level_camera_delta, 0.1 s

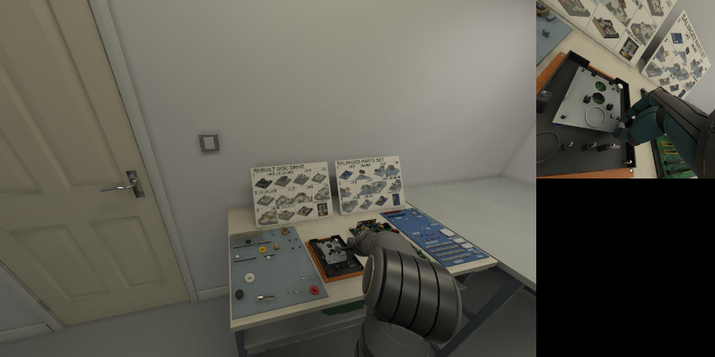R 316 592 487, -1 100 2, 31 -2 95, 0, tips 12 29 104, 13 51 105, 5 33 59. Base. Camera 629, 0 46 89, 100 0 0

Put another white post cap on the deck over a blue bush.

R500500500500500500502t500498500i500501500m500501500 B500500500
